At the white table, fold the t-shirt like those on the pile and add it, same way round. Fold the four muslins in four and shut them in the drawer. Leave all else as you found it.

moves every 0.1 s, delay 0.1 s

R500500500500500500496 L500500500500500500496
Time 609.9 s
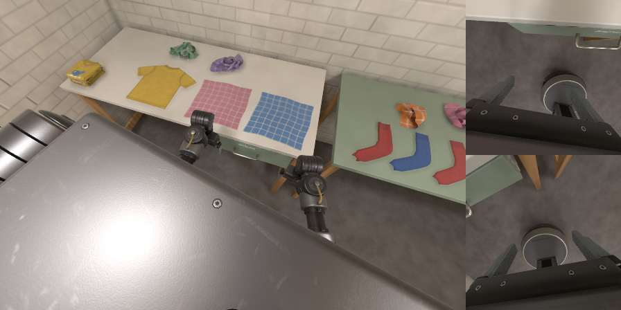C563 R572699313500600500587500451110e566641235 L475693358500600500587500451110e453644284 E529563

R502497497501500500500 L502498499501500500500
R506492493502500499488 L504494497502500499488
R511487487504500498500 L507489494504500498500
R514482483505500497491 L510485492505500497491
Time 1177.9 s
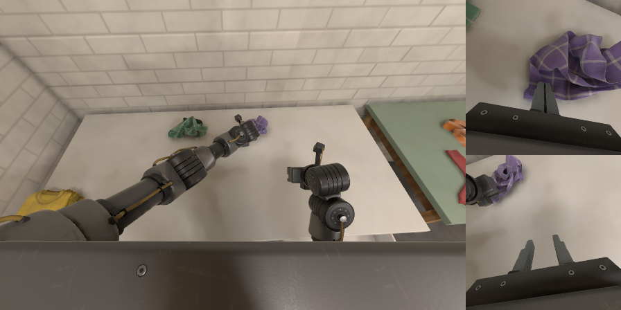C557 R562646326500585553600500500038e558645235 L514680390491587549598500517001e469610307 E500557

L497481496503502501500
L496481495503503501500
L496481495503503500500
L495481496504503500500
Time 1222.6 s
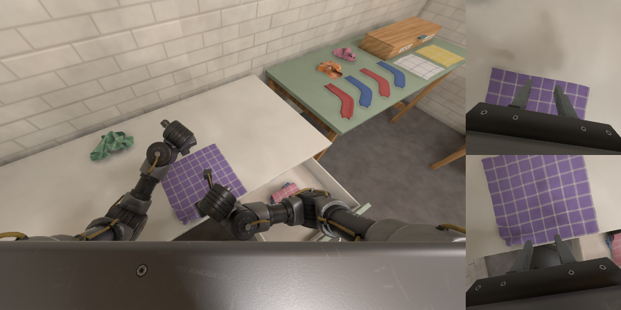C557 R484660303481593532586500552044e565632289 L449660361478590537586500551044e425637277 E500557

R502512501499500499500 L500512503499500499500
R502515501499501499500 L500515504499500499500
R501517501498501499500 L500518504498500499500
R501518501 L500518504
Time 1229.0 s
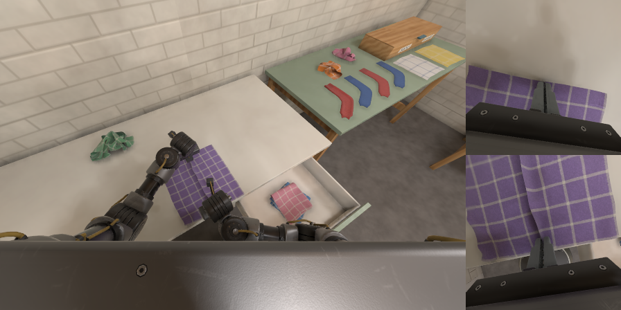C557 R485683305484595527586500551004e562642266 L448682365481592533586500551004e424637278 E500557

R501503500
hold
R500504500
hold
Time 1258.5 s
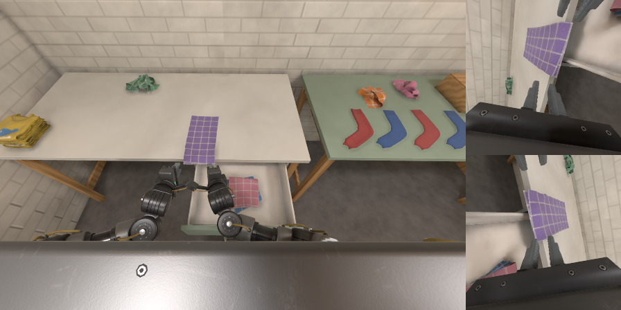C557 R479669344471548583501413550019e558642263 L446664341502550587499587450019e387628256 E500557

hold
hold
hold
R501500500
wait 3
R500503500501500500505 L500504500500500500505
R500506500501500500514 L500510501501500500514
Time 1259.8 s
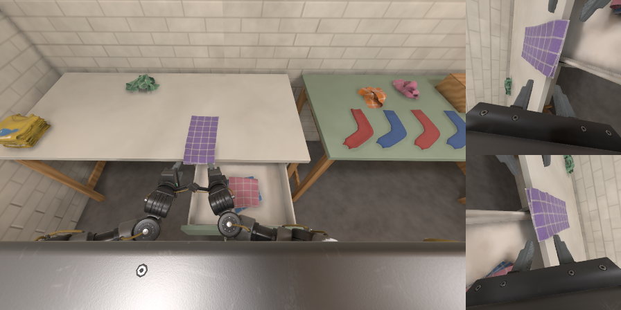C557 R479673344472546584501412548043e557642262 L447670343503548588499588452042e388629256 E500557

R500513505502501500500 L501520510503501499500
R500512506502501500506 L501518511503501499506
R500513508502501499500 L501516512502501500500
R499512509502501499500 L501514512501501500500
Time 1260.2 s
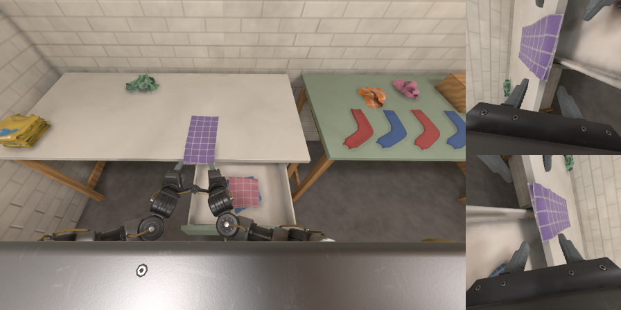C557 R479679347473543586501410545059e554642263 L447679347504544589499590456058e391630257 E500557

R499507506e498497509 L501509507
Re504497513
R501500501e506497515 L500500500
R501504506e502496513 L500503506501500500500
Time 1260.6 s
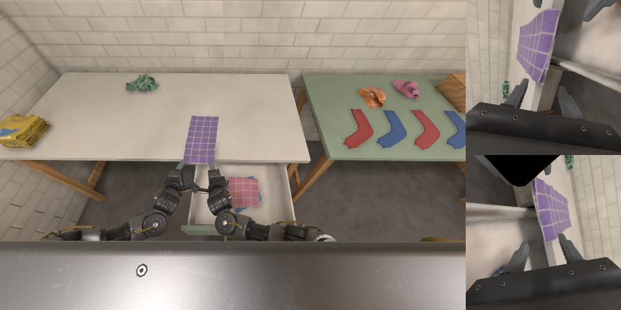C557 R479681349474542587501410543059e554641267 L447682350505544590499590456058e392631258 E500557

R501509515501500500500 L501508515
R500510521 L501509520501500500500
R500507522 L501506522e507500516
R500503521e495493515 L500504520
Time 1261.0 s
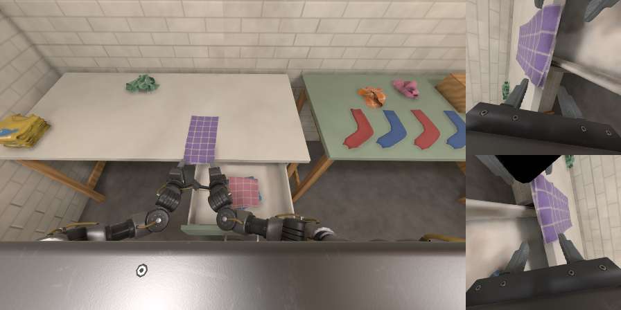C557 R479685355474541588501409542059e552639272 L447685356505543590499590457058e395631263 E500557

R500502519e498492518 L501502519
R501501516e498493516 L501501516
R501501512 L500500513
R500500507 L500500507
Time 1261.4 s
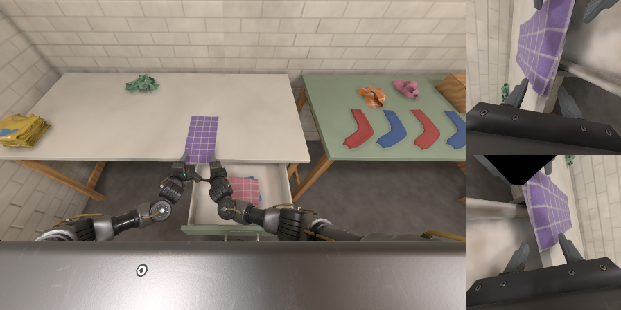C557 R479686363474541588501409542059e551636278 L448686363505543590499590457058e397631267 E500557

hold
R500499500
hold
L500500500
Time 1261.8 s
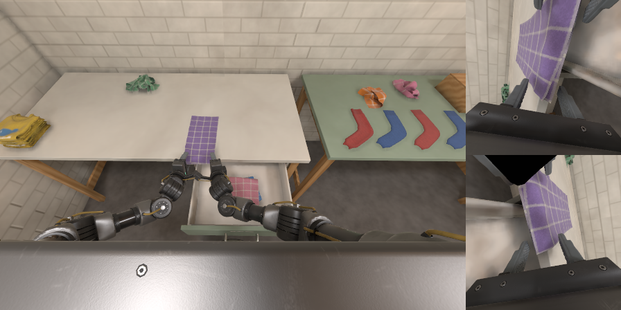C557 R479686364474541588501409543059e551636278 L448686365505543590499590457058e397631268 E500557

hold
R500500500501500500500
R500499499501500500494 L500499500501500500494
hold
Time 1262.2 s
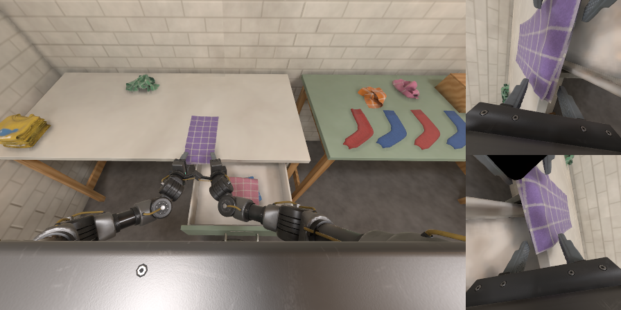C557 R479686364474540588501409542059e551636278 L448686365505543590499590457058e397631268 E500557

R500499498500500500486 L501499498500500500486
R500498498 L500498498
R500498498500500500493 L500498498500500500493
R500498498 L500498498
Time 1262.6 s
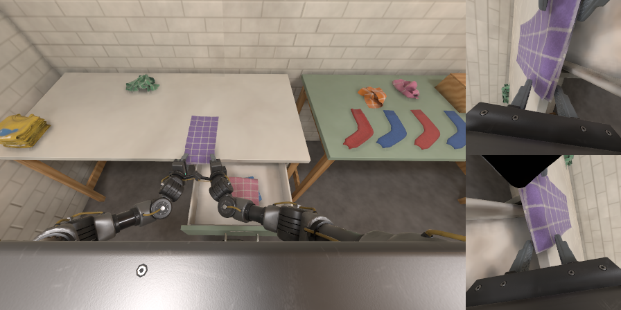C557 R479685363474540588501409542039e551636278 L448685364505542590499591458038e397631268 E500557

R500499498500500500492 L500498498500500499492
R500498498 L500498498
R500498498500500500490 L500498498500500500493
R500498498500500500493 L500498498
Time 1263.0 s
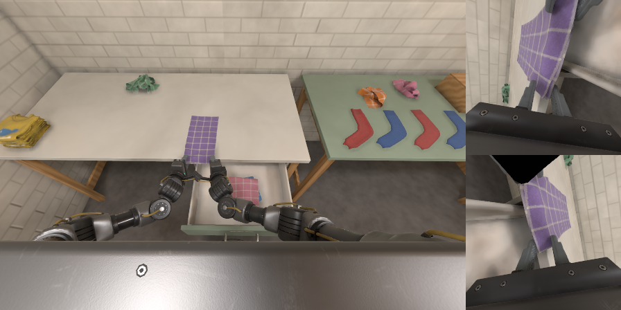C557 R479684363474540588501409542023e551636277 L448684363505542590499591458023e396631267 E500557

R500499498500500500492 L500498498500500500492
R500499498 L500498498
R500498498500500500489 L500498498500500500494
R500498499500500500496
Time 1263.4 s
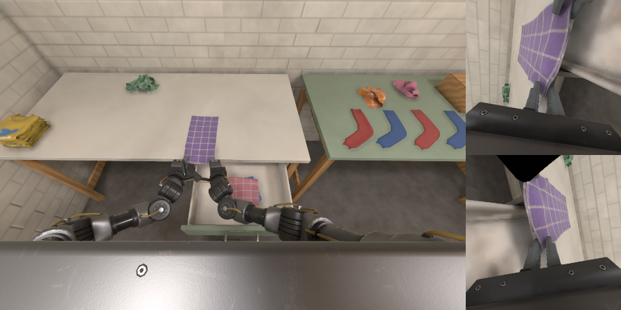C557 R479684362474540588501409542008e552637277 L448683362505542590499591458007e395631266 E500557

R500498499 L501499498500500500495
R500498498500500500495 L501498498
L500501497
hold
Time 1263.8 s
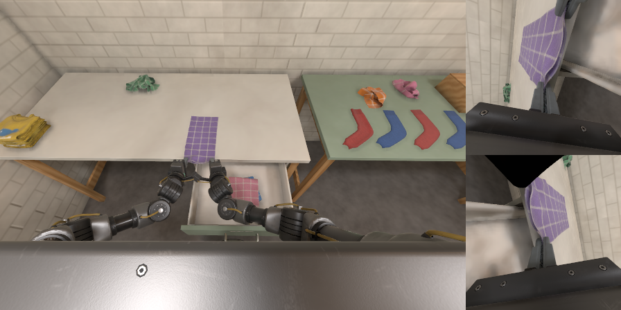C557 R479683361474540588501409542002e552637277 L448683362505542591499591458002e395631266 E500557

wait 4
L500500500
hold
hold
hold
R500497500e501496501 L500497500e499496501
R500489500e501489501 L500489500e499488501
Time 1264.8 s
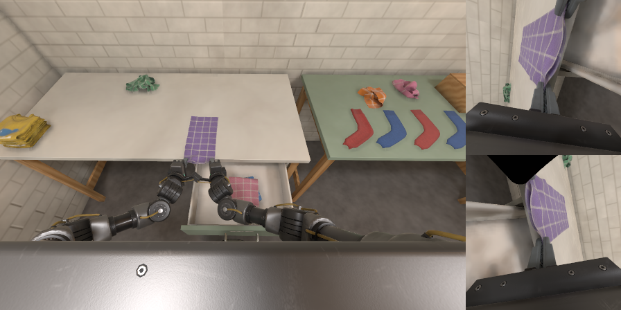C557 R479683361474540588501409542002e553636277 L448683362505542591499591458002e395630266 E500557

R500480500e501482501 L500481500e499481501
R500476500e501479500 L501476500e499478500
R501478499e500479500 L501478500e500479500
R501484500e499480499 L500483500e502481500
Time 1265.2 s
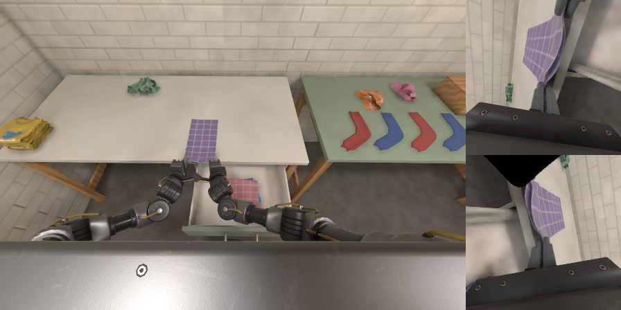C557 R479682361474540588501409542002e553636277 L448682362505542590499591458002e394629266 E500557

R500493500
hold
hold
hold
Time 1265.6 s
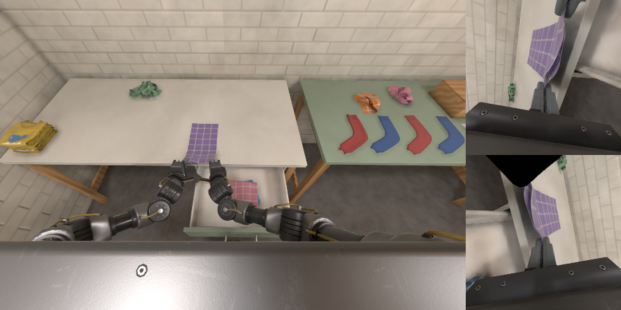C557 R479683361474540588501409542002e553637277 L448683362505542590499591458002e395630266 E500557

hold
hold
R503496499 L502495498
R506491497 L505491497
R509486495499500500500 L509486495499501500500
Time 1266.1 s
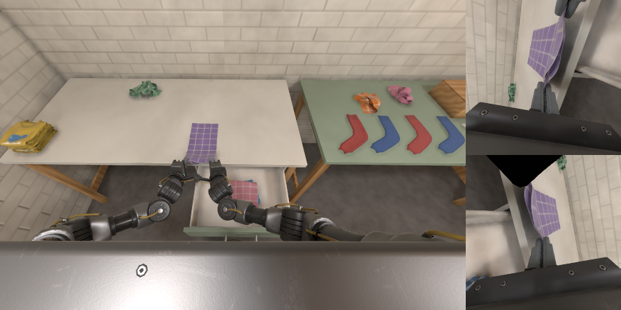C557 R479682361474540588501409542002e553637277 L448682361505542590499591458002e395630266 E500557

R511483493498501500500 L512483493
R513480492 L513480492498501500500
R515480492499501500500 L514480492
R515480492499501500500 L514479492499501500500
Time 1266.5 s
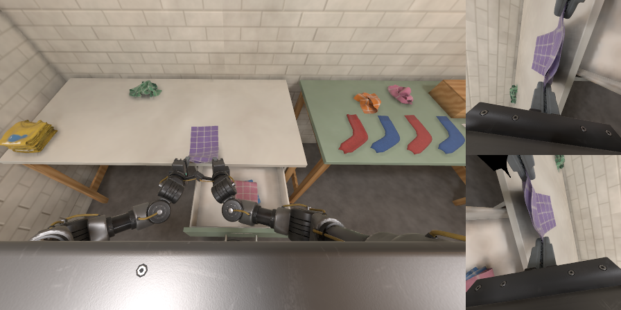C557 R484674358475542587501410544002e563638277 L453674358507544589499590456002e394630266 E500557

R516480492498501500500 L516480491499501500500
R517480492 L516480491498500500500
R517481492498501499500 L517480491498500499500
R516481491 L517480492
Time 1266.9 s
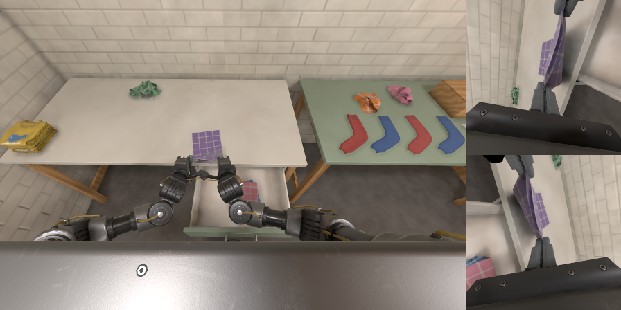C557 R491666354476545586501411546002e570639276 L460666355507546588499589454002e397632266 E500557

R517480491e513499502 L517480492500501500500
R518479491500501500500e513498502 L518479491500501500500
R518478492 L519479491
R518478492501501500500 L520478491500501499500
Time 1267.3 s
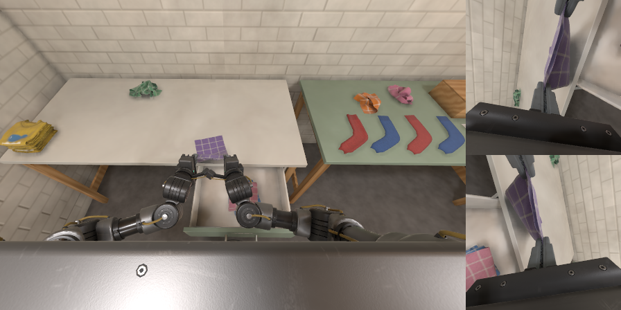C557 R498658350477546586501412547002e576638277 L467657351509547588499588453002e404635266 E500557

R519480491501501499500e505504490 L520479491
R520482491500502499500e502507482 L519481491
R520484490e500509477 L519484491501500500500e536515486
R520487490e501509474 L520487490501501500500e538515478
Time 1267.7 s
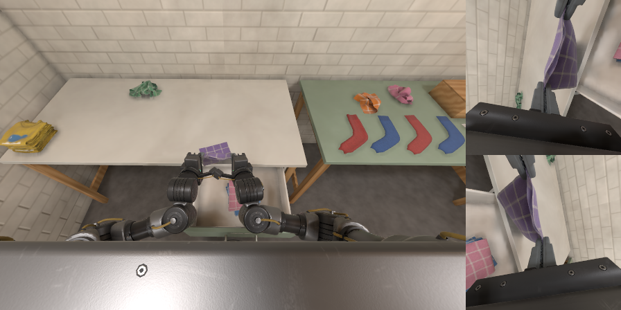C557 R506649347479546586501412547002e577641271 L475649347510547588499588453002e416640263 E500557

R520491489501501499500e502509472 L521491489500501500500e538514474
R520495488e505507472 L521495487500502499500e532510475
R521498487500501500500e510506471 L521498486500503498500e525507474
R522500486499500500500e514504470 L522500485499504498500e521505474
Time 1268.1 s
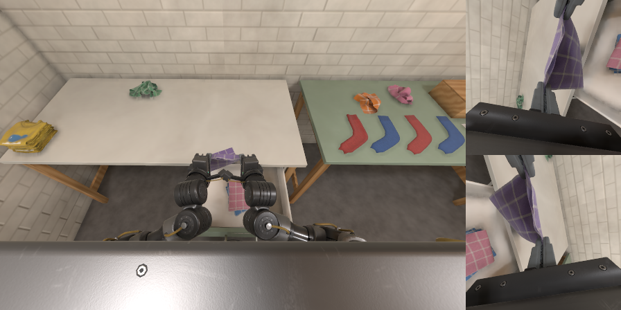C557 R515646342480546587501412547002e580644259 L484646342513547588498588453002e430645253 E500557

R523501484e519501475 L523500484499504497500e520504475
R523501482499500500500e523500480 L523500482499504497500e515503479
R522501481499499501500e523499482 L522501481499505497500e510502484
R519501481e518499476 L519501481499505498500e505501487
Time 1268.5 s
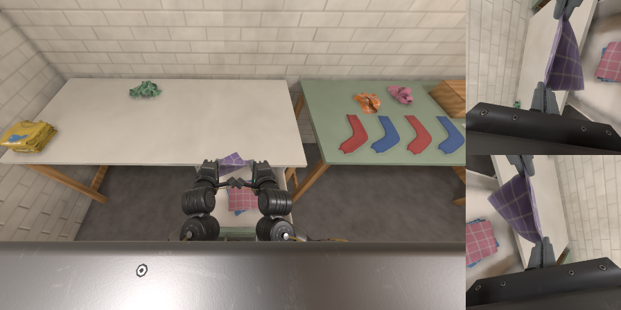C557 R523646336479547586501412548002e586644252 L492646337519547586499588452002e436646245 E500557

R516501481e513499471 L516501480499504498500e502500487
R513501479499499501500e515497474 L512500479499504498500
R510501477499498501500e520495480 L510501477499503498500
R509501476499497502500e521493482 L509502476499503498500
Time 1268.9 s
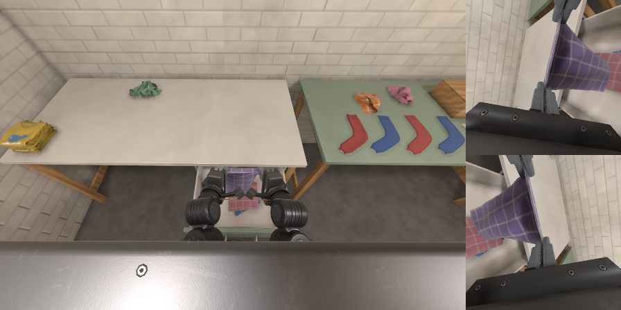C557 R531646326477548585501413549002e596642239 L499646327526548584498587451002e438646238 E500557

R508502475499497502500e520492481 L507502475499503498500
R505502474499497502500e517493481 L504502475499503499500
R503501476499498501500e514493482 L502501475499502499500
R502501480499498501500e510494484 L500501479499502499500
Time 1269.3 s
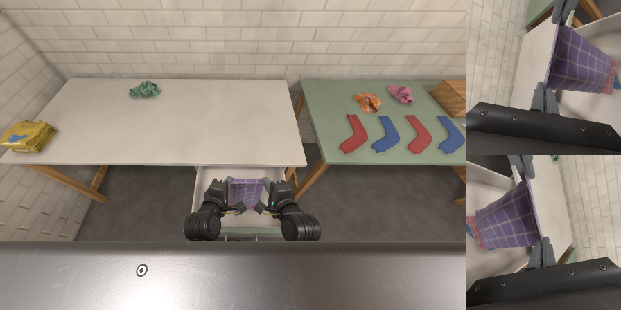C557 R533647316472548583501414551002e603640231 L502647317531548582498586450002e436645229 E500557

R501501485e507496488 L500501485
R501501492 L499501492
hold
hold
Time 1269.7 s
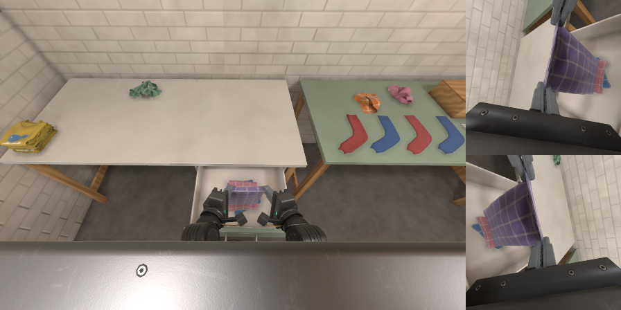C557 R534647311471549582501414551002e605639228 L503647311533549581498586449002e435645226 E500557

hold
L499500501
hold
hold
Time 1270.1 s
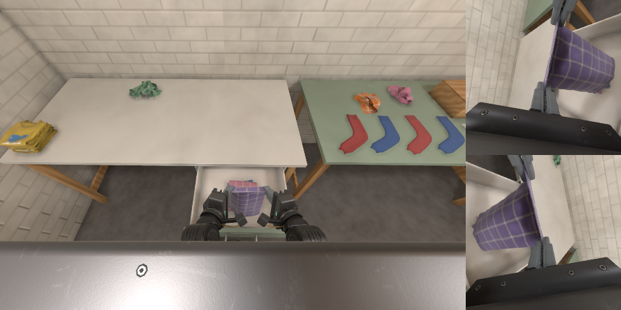C557 R534647310471549582501414551002e605639228 L503648311533549581498586449002e435645226 E500557

hold
hold
hold
hold
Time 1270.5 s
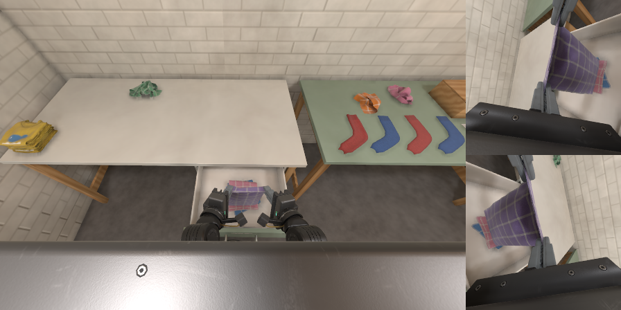C557 R534647310471549582501414551002e605639228 L503648311533549581498586449002e435645226 E500557

hold
hold
hold
hold
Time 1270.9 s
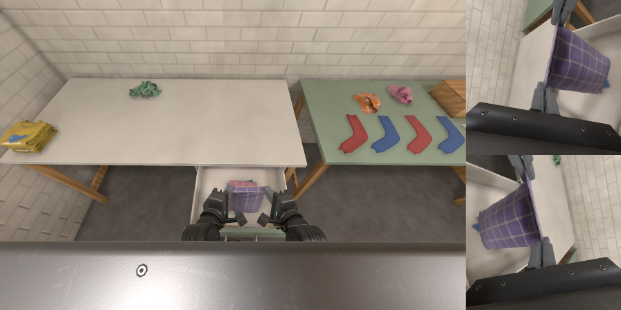C557 R534647310471549582501414551002e605639228 L503647311533549581498586449002e435645226 E500557

hold
hold
hold
hold
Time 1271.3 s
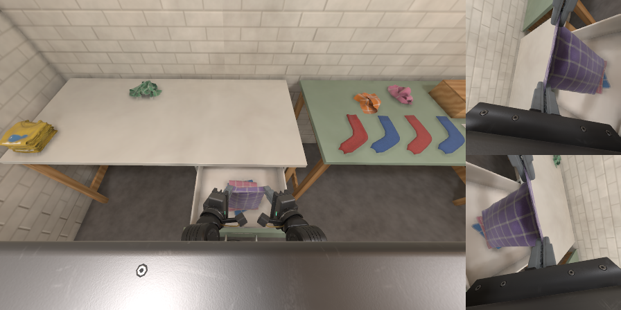C557 R534647310471549582501414551002e605639228 L503647311533549581498586449002e435645226 E500557

hold
hold
hold
hold
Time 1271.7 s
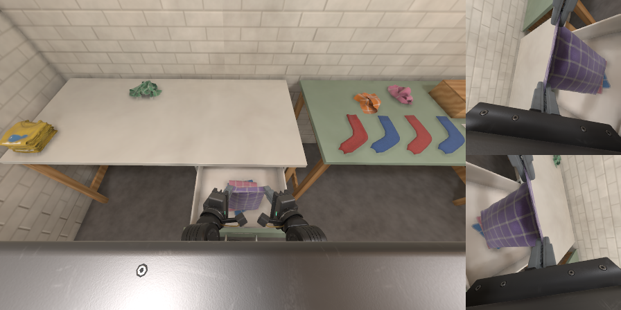C557 R534647310471549582501414551002e605639228 L503647311533549581498586449002e435645226 E500557

hold
hold
hold
hold
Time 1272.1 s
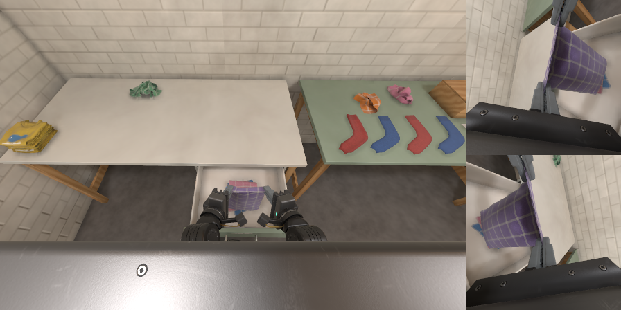C557 R534647310471549582501414551002e605639228 L503647311533549581498586449002e435645226 E500557

hold
hold
hold
R501504501 L499504501
R501508502499501499500 L500508503499499500500
